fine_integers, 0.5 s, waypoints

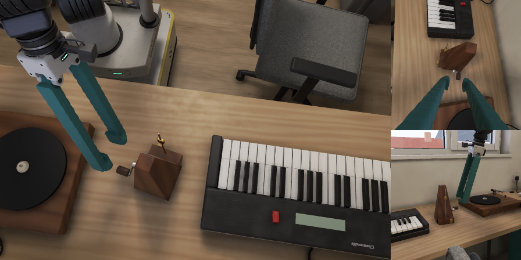R 635 295 132, 27 15 -95, 95 -20 24, 50. Camera 805 534 827, -34 -5 -94, -15 99 0
63466,29484,13238,23369,19497,4745,4954

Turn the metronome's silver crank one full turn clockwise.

63673,30883,10660,23273,19593,4719,2954
